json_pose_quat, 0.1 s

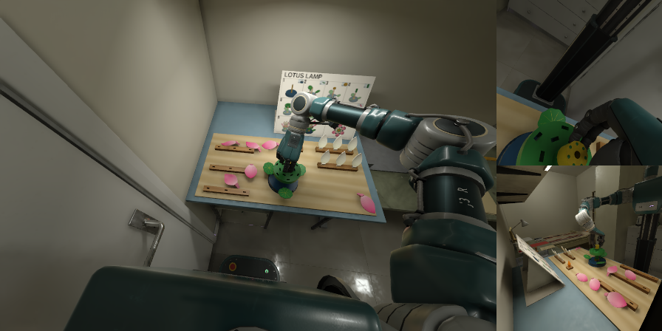R 478 -109 148, 2 1 -100, -97 25 -2, 24, tips 14 26 124, 24 66 125, 7 64 125, -11 43 56, -22 41 51. Base. Head 7 58. Camera 123 5 686, 53 6 -85, 11 -99 0
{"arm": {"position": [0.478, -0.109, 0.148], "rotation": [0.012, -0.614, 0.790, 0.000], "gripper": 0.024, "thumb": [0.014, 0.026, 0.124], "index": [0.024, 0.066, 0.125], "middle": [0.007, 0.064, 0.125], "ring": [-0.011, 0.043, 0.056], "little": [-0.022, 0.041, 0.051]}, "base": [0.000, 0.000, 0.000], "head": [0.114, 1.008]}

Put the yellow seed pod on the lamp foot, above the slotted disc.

{"arm": {"position": [0.479, -0.109, 0.147], "rotation": [0.013, -0.402, 0.916, -0.001], "gripper": 0.009, "thumb": [0.016, 0.041, 0.120], "index": [0.023, 0.058, 0.123], "middle": [0.007, 0.056, 0.122], "ring": [-0.011, 0.044, 0.055]}}
